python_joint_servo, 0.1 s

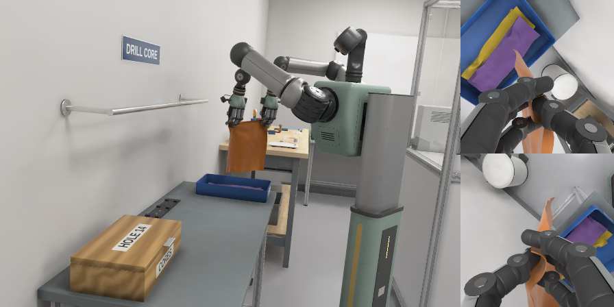R joints 119 23 -103 89 -85 14 -15, 608 -120 344, 23 -3 -97, -96 17 -23, 0, tips 0 -6 144, 23 -6 144, 0 10 149, -23 -5 144. L joints 121 15 -111 80 -77 19 -35, 640 85 340, 23 0 -97, 96 -16 23, 0, tips 0 3 144, 23 7 143, 0 -12 150, -23 2 144. Torso joints 783. Base. Camera -808 1428 534, 72 -67 -17, -67 -74 7
right.servo_j([2.075, 0.394, -1.799, 1.558, -1.482, 0.238, -0.260])
right.gripper.move(0.000)
right.move_thumb(0.000, -0.006, 0.144)
right.move_index(0.023, -0.006, 0.144)
right.move_middle(0.000, 0.010, 0.149)
right.move_ring(-0.023, -0.005, 0.144)
left.servo_j([2.113, 0.269, -1.933, 1.405, -1.342, 0.338, -0.612])
left.gripper.move(0.000)
left.move_thumb(0.000, 0.003, 0.144)
left.move_index(0.023, 0.007, 0.143)
left.move_middle(0.000, -0.012, 0.150)
left.move_ring(-0.023, 0.002, 0.144)
torso.move(0.783)
base.move(0.000, 0.000, 0.000)

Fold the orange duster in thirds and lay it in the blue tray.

right.servo_j([2.096, 0.391, -1.820, 1.589, -1.483, 0.263, -0.167])
right.move_thumb(0.000, 0.006, 0.138)
right.move_index(0.023, -0.006, 0.143)
right.move_middle(0.000, -0.005, 0.144)
right.move_ring(-0.023, -0.005, 0.143)
left.servo_j([2.129, 0.237, -1.980, 1.365, -1.310, 0.391, -0.691])
left.move_thumb(0.000, -0.008, 0.138)
left.move_index(0.023, 0.006, 0.143)
left.move_middle(0.000, 0.004, 0.143)
left.move_ring(-0.023, 0.003, 0.143)
